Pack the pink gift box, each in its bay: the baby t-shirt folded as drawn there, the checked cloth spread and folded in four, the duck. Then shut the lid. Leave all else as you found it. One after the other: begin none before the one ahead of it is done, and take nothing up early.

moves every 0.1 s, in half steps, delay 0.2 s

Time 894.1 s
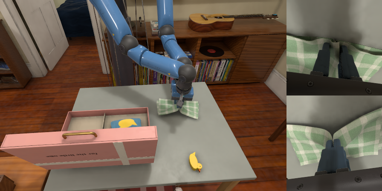C542 R541649400502599517401500510002e478583439 L543659416499599490599500489020e530593501

hold
L501508502
L501508502500500500497
hold
hold
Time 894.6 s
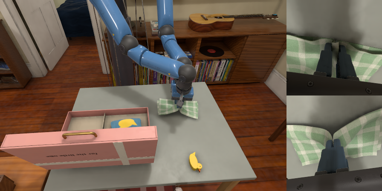C542 R542649400502599517401500510002e478583439 L543659416499599489599500489014e529593501

hold
L501508502500500500497
L501508502500500500507
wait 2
L501510502502498499497
L501508502
L501508502501500502500
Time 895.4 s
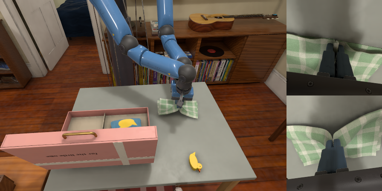C542 R541649400502599517401500510002e478583439 L543659416499599489599500489007e529593501

L501508502501500502506
L501508502500500500500
hold
L501508502500500500495
hold
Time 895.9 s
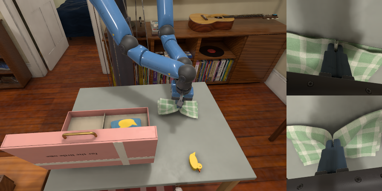C542 R541649400502599517401500510002e478583439 L543659416498599490599500490004e529593500

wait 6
L501510502
hold
L501508502
hold
hold
hold
R499498498 L501502504
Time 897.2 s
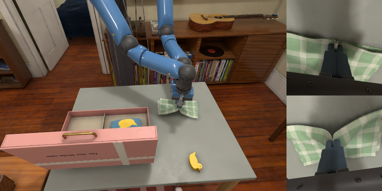C542 R542649400502599517401500510002e478583439 L543659416499599490599500490003e529593500

R499498496 L502494506
R498496494498502501500 L501488504
R499492496 L501482502
R499490498496500501500 L501480504
R499486498494500502500 L501478504
R499484498494500500500 L499478502
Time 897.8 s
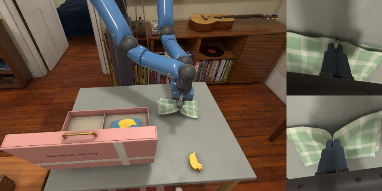C542 R541648399502599516401500511002e478584439 L543657417499599490599500490003e529594501

R501482498494500500500 L499478502
R499480498 L501476502
R499480498498500499500 L501476504
R500482500 L501476502
R498482501499500498500 L499476502
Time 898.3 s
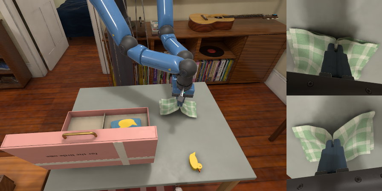C542 R541643398501599511401500511002e477584441 L543650418499599490599500490003e529594502

R500480500 L499474502
R500480500499500498500 L501474502499500498500
R500480500497500497500 L500474500501500496500
R500480500 L500474500
R500480500499500498500 L500474500499500496500
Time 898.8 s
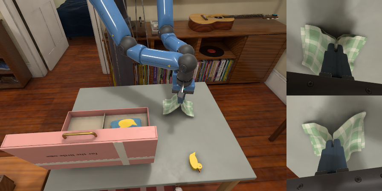C542 R541638398503599510401502511002e476585441 L544643418499599489599500490003e529594502

R500480500499500498500 L500474500
R500482500499500496500 L498476501501500498500
R500482500499502496500 L500476500501500496500
R498482501499502496500 L500476500499502496500
R498482501499502496500 L500476500499502496500
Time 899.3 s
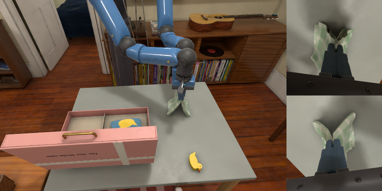C542 R541633398506599509401505511002e475586442 L543636418502599489599497490003e529594501

R498484501499504496500 L500476500498504494500
R498484501501504496500 L502478499498504494500
R500484500501502496500 L502480499500504494500
R500486500499502496500 L502480499500504494500
R498486501499504496500 L500482500499504496500
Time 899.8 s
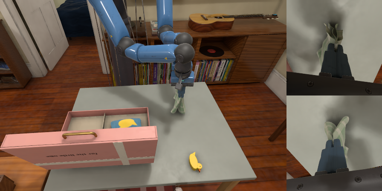C542 R541628398510599508401509514002e474587442 L544630418507599488599492487003e528594501

R498488501 L500484500499502496500
R500492500499502498500
R500498500 L500496500
L500500500500502500500
hold
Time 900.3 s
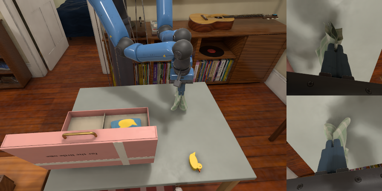C542 R541625398513599507402512516002e473587443 L544626418510599488598488485003e528593500

L501500502
hold
hold
hold
R498494499499506498500 L502492499499506498500
R496490499499512496500 L503486497499510496500
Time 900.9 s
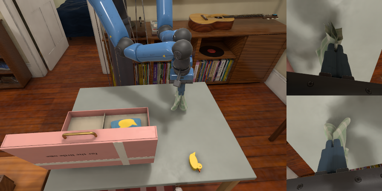C542 R541625398513599507402512516002e473587443 L544626418510599488598488484003e528593500

R494488502498514494500 L503484497498514494500
R494486502498514494500 L504484499498516494500
R494484500496516495500 L506482498498516492500
R494486502496518493500 L505482496498518492500
R494486502498518492500 L505484496498520492500
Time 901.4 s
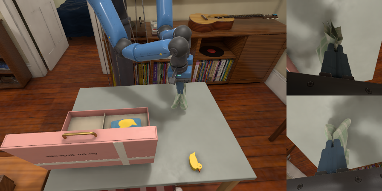C542 R540622398518598505405516526002e471589444 L545623417512598486595484474003e528593500

R494486500498520492500 L507484496498520492500
R494486502498520494500 L507484494498520494500
R494488502496520495500 L505484495496520495500
R494488502496520495500 L505486496496520495500
R494488502497522497500 L507488496496520495500
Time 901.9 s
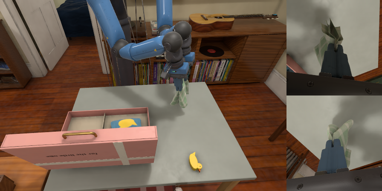C542 R538618398525597498413523543002e467591447 L547618416516597481587477456003e528593500

R494488502497522497500 L507488494496520495500
R494488502497520497500 L505488495497520497500
R494490502496520495500 L505488495497520497500
R496492501497518497500 L505490495496520495500
R496492501497518497500 L505492495497518497500
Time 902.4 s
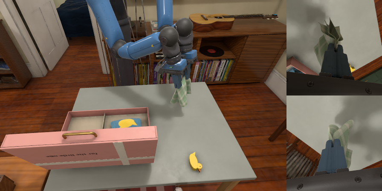C542 R536615399527596489424528559002e464593450 L548615415515595474576472442003e528593501

R497492503497516497500 L505494495497516497500
R497494503497514497500 L505494495497516497500
R497496503498514499500 L503494497499514496500
R496496501499508498500 L501496498499508498500
hold
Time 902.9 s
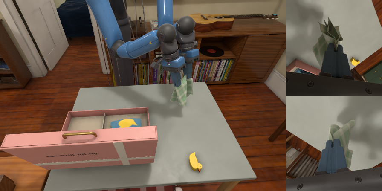C542 R535613399528594483435532569002e462594452 L550613413514594470565468431003e529594501

hold
hold
hold
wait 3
B500500496
B500498486
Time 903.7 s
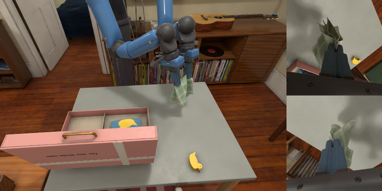C542 R535613400528594482436532570002e462595453 L550613413514594469563467430003e529594501

R500500500 B499496471
B498494456
B498493444
B498491436
B498491431
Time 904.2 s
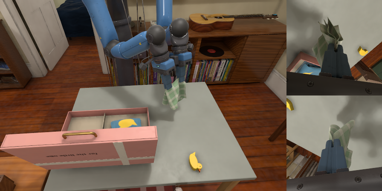C542 R521613393526594479444532576002e455595453 L537613404510594468556468424003e526594496

B498491430
B498491433
B498492438
B498493447
B498495460
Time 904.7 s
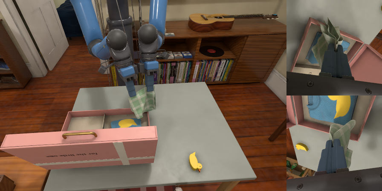C542 R481613381520594473466532588002e433595457 L499613389502594466534468412003e513594480

B499497475
B500499490
B500499498
B500498499
B501497497
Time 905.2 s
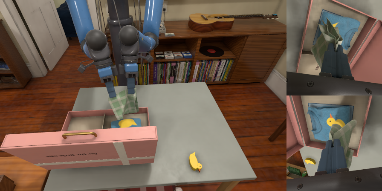C542 R464613380517594471475533591002e423595461 L483613385499594466525467409003e505594473

B501495496
B501493494
B501492493
B502492492
B502492491
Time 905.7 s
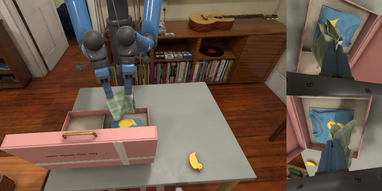C542 R460613379517594471477532592002e420595461 L479613384498594466523467408003e502594472

B501491491
B501490491
B502490490
B502490490
B501490490
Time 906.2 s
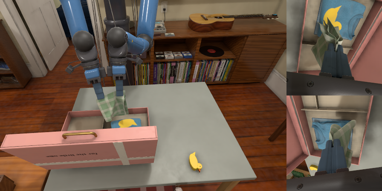C542 R450613378516594470480532592002e414595460 L469613382497594466520467408003e496594469

B501490491
B502491491
B502492492
B501493493
B501494494
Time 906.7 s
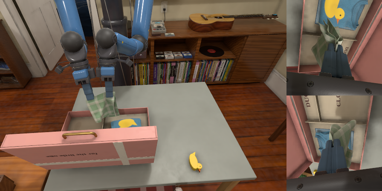C542 R440613377515594470483533593002e406595460 L459613380496594466517467407003e489594466

B501495495
B501496496
hold
hold
hold
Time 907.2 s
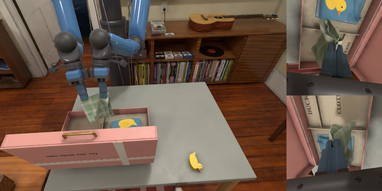C542 R434613376514594469485533593002e402595460 L454613379495594466515467407003e485594464

hold
hold
hold
hold
hold
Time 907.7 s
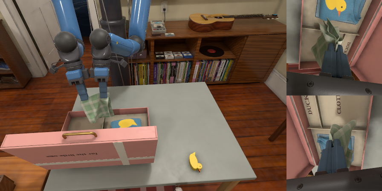C542 R435613376514594469485533593002e402595460 L454613379495594466515467407003e485594464

hold
hold
hold
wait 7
R493500496 L492500494
R485502490500502500500 L485502490500502500500
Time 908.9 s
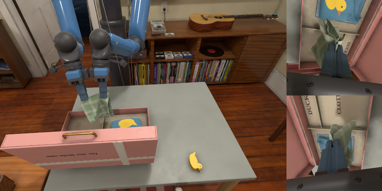C542 R434613376514594469485532593002e402595460 L454613379495594466515467407003e485594464

R482502486 L482502486
R481502485500502500500 L481504485500502500500
R481504483 L481504483500502500500
R481504483500502500500 L480502481
R481504483500504500500 L482504480500504500500
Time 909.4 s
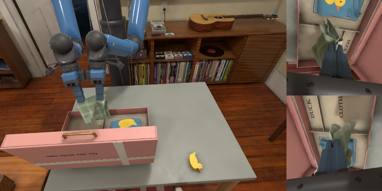C542 R431613374514594469486532594002e401594459 L451613377495594466514467407003e483592462

R480504481 L482504480
R480506481498504501500 L479504479
R481506478 L481506478500502500500
R481506478500502500500 L483506476500504500500
R483506478500502500500 L483506476
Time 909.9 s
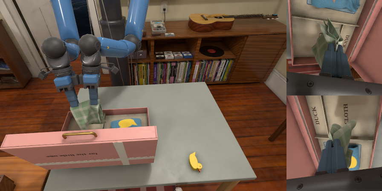C542 R425615368513594469488533594002e400593456 L445615370494594467512468406003e480589457

R485508475500504500500 L485506475498502501500
R485508475 L487508475498504501500
R487508475500502500500 L486508473
R488510472 L488510472500502500500
R488512472498502501500 L488510472500502500500
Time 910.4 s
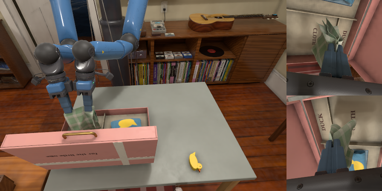C542 R421617361512594469490532594002e399592452 L440617363493594467510467406003e477586452

R488512472 L487512470
R490512472500504500500 L489510470500502500500
R491510469 L492510471
R494510471 L494510471500502500500
R496508472500502500500 L496508470
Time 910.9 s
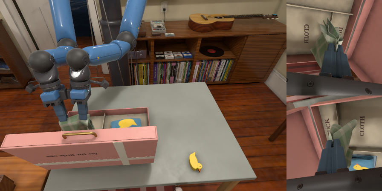C542 R418620353512594468492533594002e398589447 L437620355493594467508468406003e474581446

R498506471 L500506469500502500500
R500502471 L502504468
R500502471 L502502470
R502502470502500499500 L500502471
R502504477 L501502475502500501500
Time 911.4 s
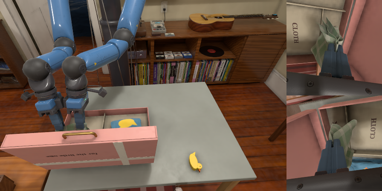C542 R417623345511594469493532594002e398585441 L436623347492594468507468406003e473575439

R501504481 L500504479
R500508485501500502500 L502510485502502499500
R502514491502500501500 L501514489502502499500
R503520495 L500518494
R501520496502502499500 L501520498502500499500
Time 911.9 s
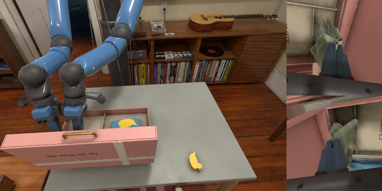C542 R417624339511595470493531595002e399581435 L436625340492595469507470405003e472568432

R499512498 L501512498
R499504498500500500500
hold
R501498502
L501500502
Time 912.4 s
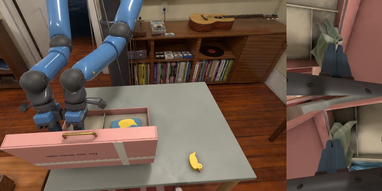C542 R417628337511595471493529595002e399579433 L437628339492595470506471405003e471565430

hold
hold
hold
hold
R500498494 L500498494
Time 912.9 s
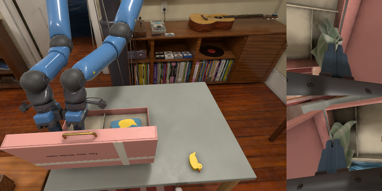C542 R417628337511595471493529595002e399579433 L437628339492595470506471405003e471565430

R501496487502500499500 L501496487502500501500
R500494485 L500496485
R501496487502500501500 L501498487502500501500
R500502494504500501500 L500502494
R502504499 L500504500502500499500
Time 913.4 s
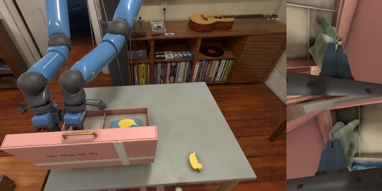C542 R417628335511596472493528596002e399577431 L437628336491595471507472404003e471561427

R501508504 L499508502502500499500
R499510504502500499500 L499508502502500501500
L501506502
R499502498
hold
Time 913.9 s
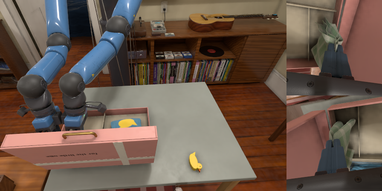C542 R417630335511596475493526596002e400576429 L437630336491596473507474404003e470557425

L501500502
hold
hold
hold
hold
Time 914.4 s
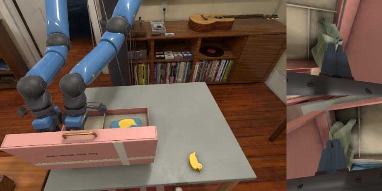C542 R417630335511596475493526596002e400575429 L437630336491596473507474404003e470558425

hold
R501500502
R500500508 L500500506
R499500513 L499500513
R499502517 L499502517
R499502517 L499502517501500498500
R499504517501502502500 L499502519
R499504517 L499502519
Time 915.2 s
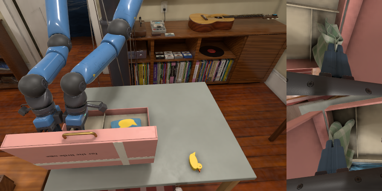C542 R417630337511596475493526596002e399577431 L437630338491596473507474404003e471561427

R499504519 L499506519
R500506521 L499506519
R499506519 L499504519
R497506519 L499504519
R497506519 L497506519
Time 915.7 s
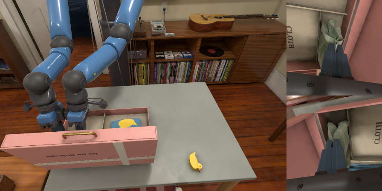C542 R417631342510596475493526596002e399581436 L436632343492596474507474404003e471568432

R497506519 L498508521
R500508521 L498508521
R500508521502500499500 L500510521502502499500
R498510521 L500510521
R498512521 L498510521
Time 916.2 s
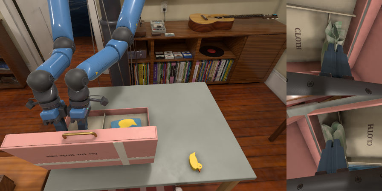C542 R416633347510596475493526596002e399585441 L436634349492596474507474404003e472573437

R498512521 L498512521
R500512521502500499500 L500512521502500499500
R500512521 L500512521
R500512521 L500512521
R498512521 L498512521
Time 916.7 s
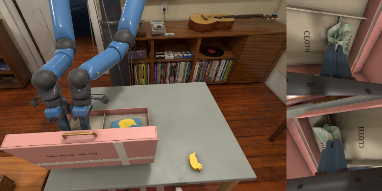C542 R416637353510597476493525597002e398588446 L435637354492596475506475403003e473577442

R498514521502500501500 L498512521502500501500
R498514521 L498514523
R500514521 L500514521
R499514519 L500514521
R499512519 L499512519502500499500
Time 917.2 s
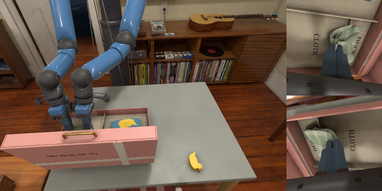C542 R415640359510597478493523597002e397591451 L435640360491597476507477403003e474581446

R498514521 L498514521
R497514519502502499500 L498514521
R497514519 L499514519
R499514519502500499500 L499514519
R499514519 L499514519502500499500
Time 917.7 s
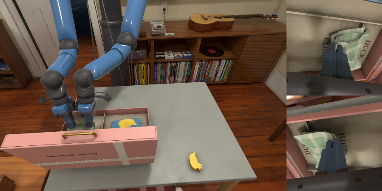C542 R415644364510597478494523597002e397593456 L435644366492597477507477403003e475585451

R499514519 L499514519
R499512519 L499514519502502501500
R499512519502500501500 L499512519
R499514517 L499510517502500499500
R499512517 L499512517
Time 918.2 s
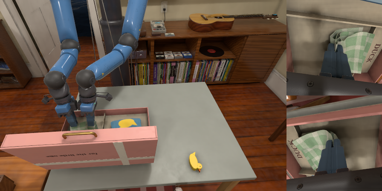C542 R415648369510597479494522597002e396595461 L434649371492597478507479403003e476587454

R499510517 L499512517
R499510517502500499500 L499510517
R499508517 L499508517502500501500
R499508517 L500508516
R500508516 L500508516
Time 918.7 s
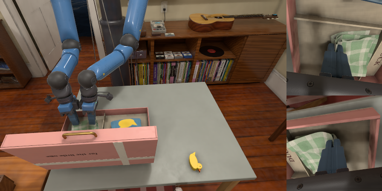C542 R414652374510598480493520598002e395597464 L434652375492597479507479402003e477589458

R500508515502500501500 L498508515
R499508513 L498506515502500499500
R499506513 L499506513
R498502509 L500504508
hold
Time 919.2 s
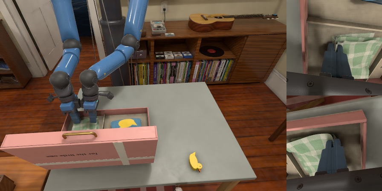C542 R414654378509598481493519598002e395598468 L434654380491598480507481402003e478591461

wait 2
R500500500500500500510 L500500500500500500510
R501500502
L501498502
R501500502502500499518 L501498502500500500517
hold
